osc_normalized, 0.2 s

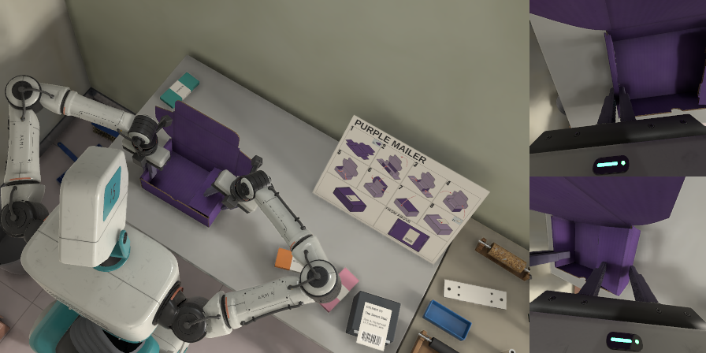R 404 -95 75, 0 42 -91, 0 -91 -42, 54. L 387 125 45, 0 1 -100, -2 -100 -1, 9. Base. Camera -180 -405 1686, 40 13 -91, 48 -87 9

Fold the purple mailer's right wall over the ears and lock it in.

[-0.002, 0.037, -0.092, -0.421, -0.003, 0.000, 0.16, 0.000, 0.000, 0.000, 0.000, 0.000, 0.000, 1.00, 0.000, 0.000, 0.000]
